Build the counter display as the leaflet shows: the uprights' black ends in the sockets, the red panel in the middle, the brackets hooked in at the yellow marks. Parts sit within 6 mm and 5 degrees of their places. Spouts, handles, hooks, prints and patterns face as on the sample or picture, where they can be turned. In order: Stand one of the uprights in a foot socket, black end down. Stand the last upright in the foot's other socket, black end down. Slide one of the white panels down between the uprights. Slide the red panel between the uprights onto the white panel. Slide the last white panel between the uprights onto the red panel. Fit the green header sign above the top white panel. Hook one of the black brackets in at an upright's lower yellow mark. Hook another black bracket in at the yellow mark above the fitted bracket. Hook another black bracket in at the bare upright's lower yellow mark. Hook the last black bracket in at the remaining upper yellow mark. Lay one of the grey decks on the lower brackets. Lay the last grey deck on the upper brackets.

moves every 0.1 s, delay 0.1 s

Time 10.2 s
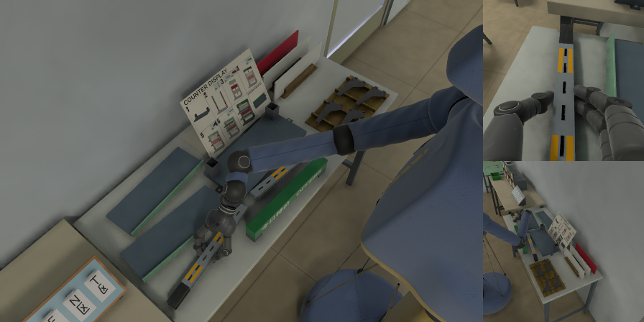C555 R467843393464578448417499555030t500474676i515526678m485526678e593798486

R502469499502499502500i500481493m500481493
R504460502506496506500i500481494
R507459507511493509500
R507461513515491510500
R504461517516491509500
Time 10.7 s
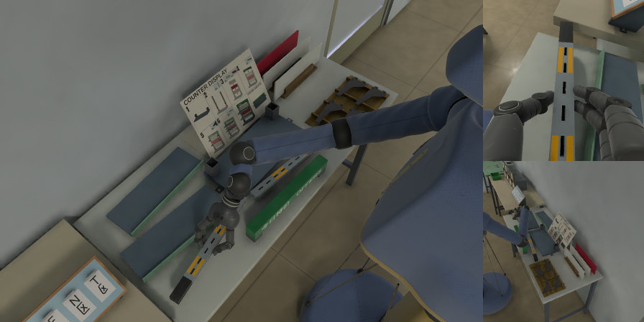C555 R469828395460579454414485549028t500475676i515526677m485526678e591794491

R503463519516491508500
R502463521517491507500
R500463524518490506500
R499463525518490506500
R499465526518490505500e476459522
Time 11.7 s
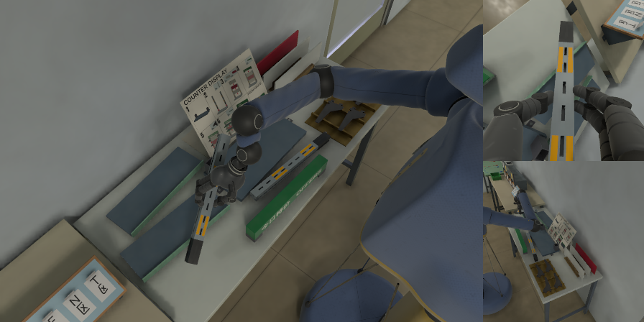C555 R469795422450586489414449498028t500474676i515525677m485525678e570753516

R499470527519491503500e482426520
R500471527519491502500e485428516
R500472527519492502500e487430511
R499473527519492502500e490434508
R499475526519492501500e490431503
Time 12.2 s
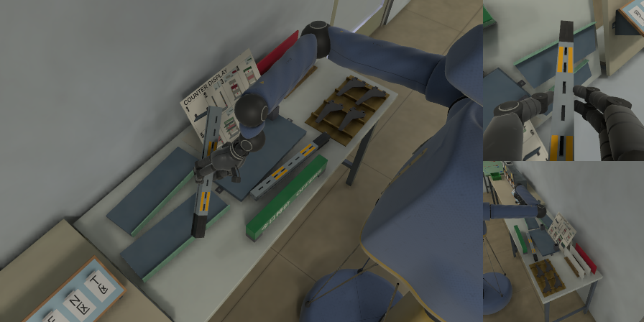C555 R469781438445583509419450468028t500474676i515525677m485525678e561716526

R500476525519492501500e491425501
R500478524519492501500e491422494
R500480524519493500500e493424489
R501482524520493500500e491427480
R501483523520493500500e492429475
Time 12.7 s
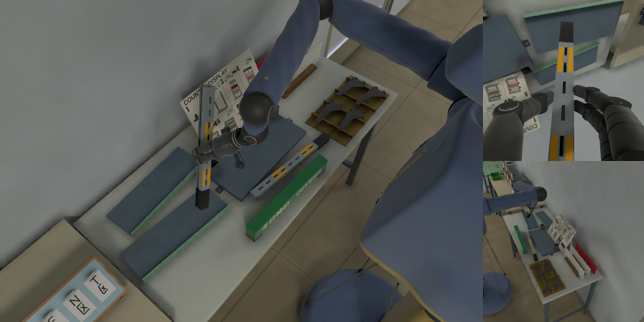C555 R468771452441576528427464442028t500474676i515525677m485525678e557678524

R502486522520494499500e491433469
R502489522520495499500e488438460
R503493519520495498500e485444451
R503496518520495497500e483451442
R504500516520496497500e480463437
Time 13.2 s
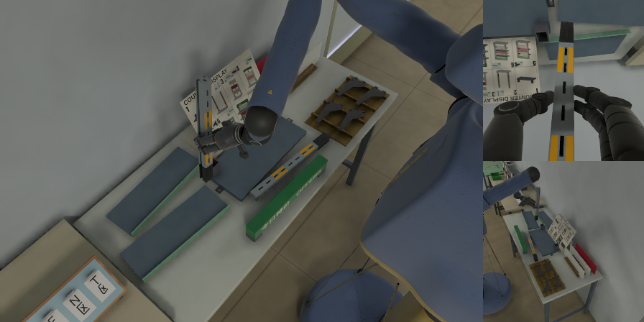C555 R469766465438564546434489426028t500474676i515525678m485525678e551643505

R505504514519498497500e478484445
R505509509515499497500e480505463
R504512505510500498500e483515478
R503509502505500499500e490512489
hold
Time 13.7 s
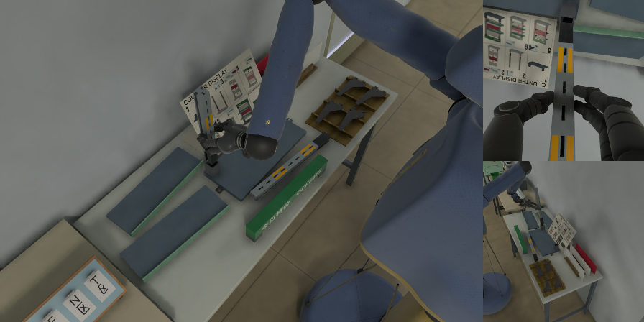C555 R470771472439553559437512423028t500475676i515526678m485525678e541636482

hold
hold
hold
hold
hold
hold
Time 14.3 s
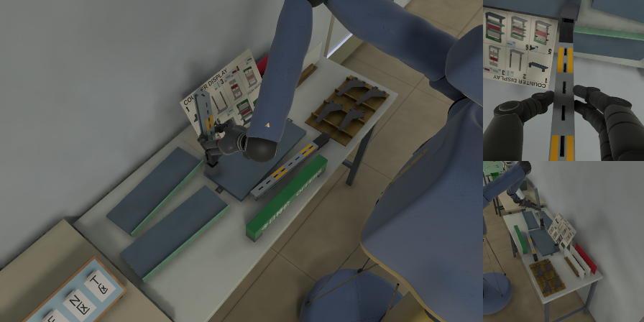C555 R470771472439553559437512423028t500475676i515526678m485525678e540637480

R502497499
hold
hold
hold
R502504498501500502500
R503511498502499503500
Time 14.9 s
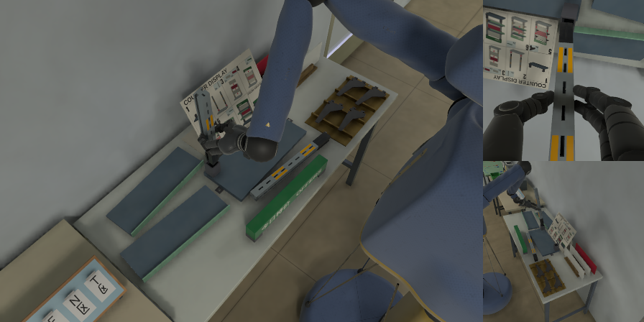C555 R470771472439553559437512423028t500475676i515526678m485525678e540637480

R503511497
R502505497
R503501496
R503499494
R502498494
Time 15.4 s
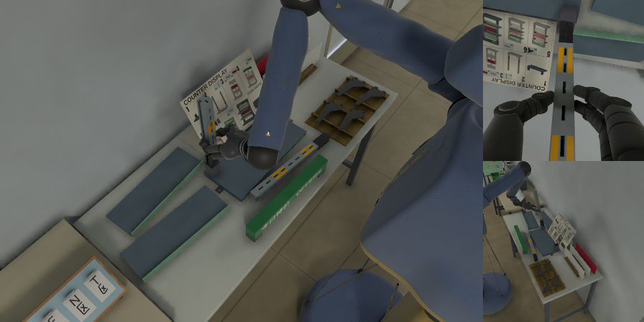C555 R471776471437551559437512423028t500475676i515526678m485525678e537642478

R501498495
R500498501497501500500
R499498508494501500500
R499498518491500500500e523494548
R500499521490499499500e528493554
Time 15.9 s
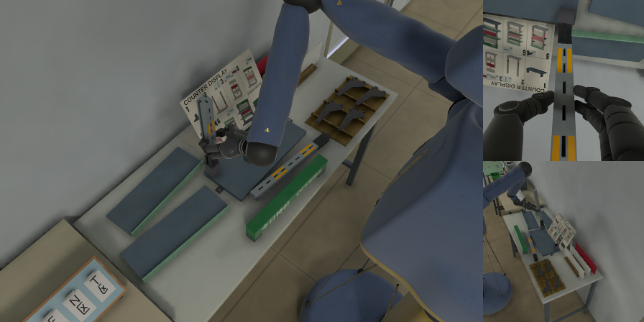C555 R471777472438554557437509423028t500475676i515526678m485526678e539642481

R500497515492499500500e523495541
hold
hold
hold
hold
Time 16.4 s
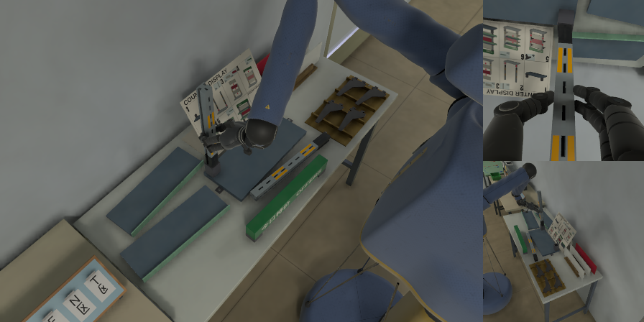C555 R470777477438559552437502422028t500475676i515526678m485526678e546639495

hold
hold
R501497500
hold
hold
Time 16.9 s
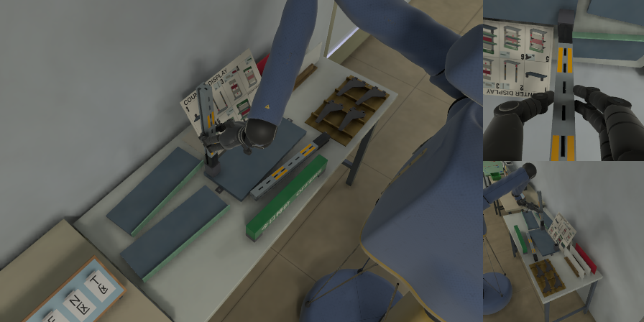C555 R470777478438559552437502422028t500475676i515526678m485526678e546639495

hold
R501499502498500500500
R500502507497500500500
R500508508496500500500
R501514505e506525525
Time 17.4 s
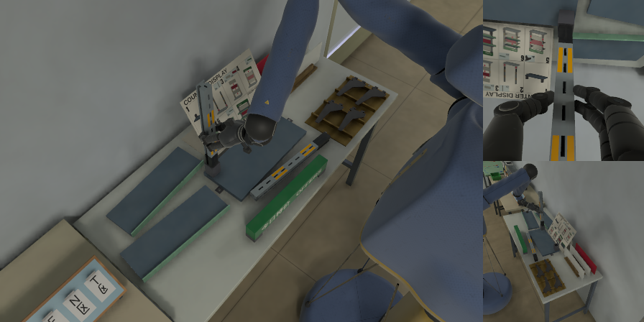C555 R470779480438560550437500422028t500475676i515526678m485526678e548640499

R501521501e502538525
R501526499
R501520497500500500500
R501512497t500517494i500486496m500485495
R501505497t500506498i500495499m500495499
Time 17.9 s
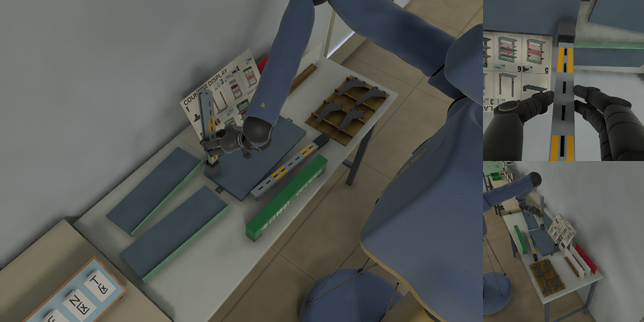C555 R470790481438562549437498422028t500475676i515526678m485526678e548654507

Rt500499500i500501500m500501500
Rt500498500i500502500m500502500
R501499499t500497500i500503500m500503500
Rt500496500i500504500m500504500
Rt500492500i500508500m500508500
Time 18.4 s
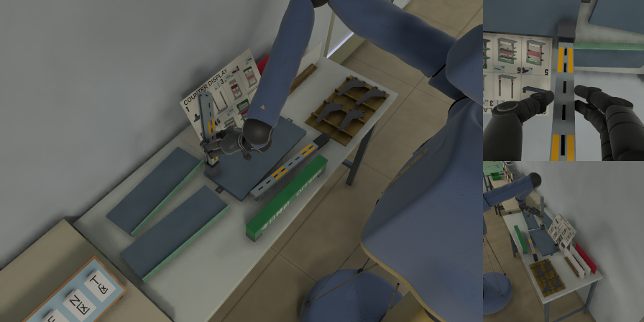C555 R470791481438561549437499422035t500471676i515529678m485529678e548655507

Ri500506500m500506500
Rm500503500
R500499497i500501500
hold
hold
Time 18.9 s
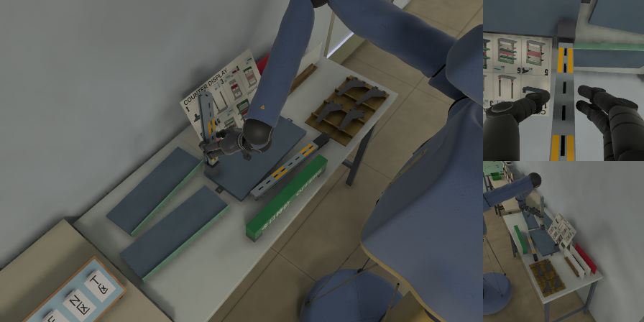C555 R470791481438562549437499422048t500464676i515535678m485535678e548655507

hold
R503496496
R507492493
R515484487e499489493
R521479482500500498500t500503500i500497500m500497500e499483490
R523481481501497492500t500505499i500495499m500495499e504480496
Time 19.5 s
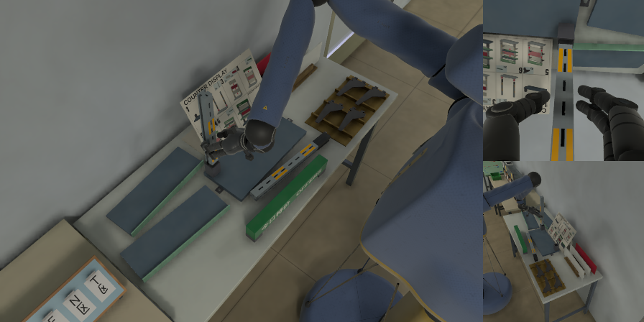C555 R473789479438562549437498422048t500464676i515535678m485535678e548653506

R522487484502494486500t500502500i500497500m500498500
R519493489503492483500t500506499i500495499m500494499
R516496492503492482500t500499500i500500501m500501500
R514499493503492481500i500501500m500501500
R513499493502491481500t500497501
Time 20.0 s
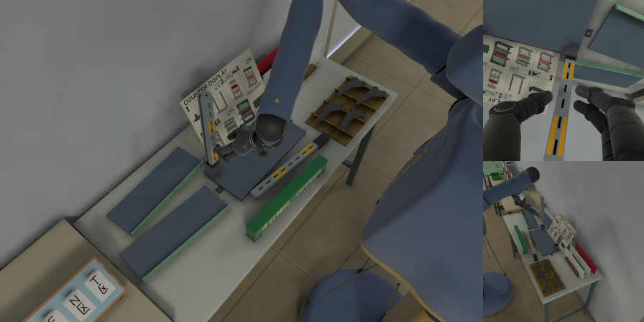C555 R484783472448573545447515416038t500469676i515530678m485530678e551644505

R512500494502491481500t500499501i500501500
R513502496501491482500e506495505
R513505497501490482500
R513507499501490482500
R513509500500490482500
